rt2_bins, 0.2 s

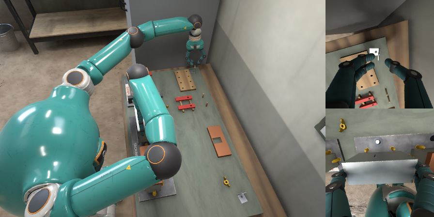R 331 118 147, 0 2 -100, 8 -100 -2, 126, tips 0 -80 142, 12 80 143, -12 80 143. L 642 508 86, 14 -5 -99, 97 -21 14, 22, tips 0 20 146, 12 -19 147, -12 -19 147. Base. Camera 350 -397 854, 8 61 -79, 99 -11 1

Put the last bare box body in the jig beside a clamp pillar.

0 128 128 124 128 128 128 0 128 128 128 128 128 128 128 128 128 128 128 128 128 128 128 210 128 128 128 128 128 128 128 128 128 128 128 128
